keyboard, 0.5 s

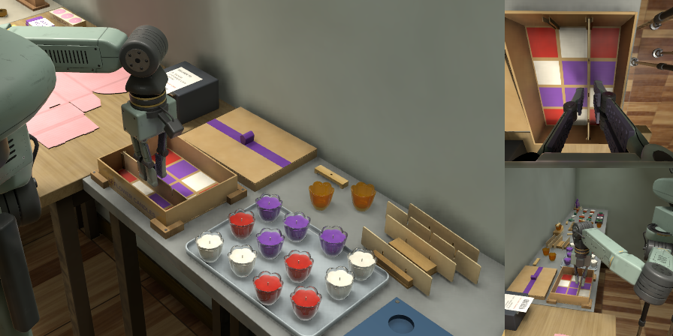R -179 825 1164, 0 100 0, -75 0 -67, 16. Base. Camera 877, 0 58 82, 100 0 0

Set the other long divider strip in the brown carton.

> d77 r45 s27 e1
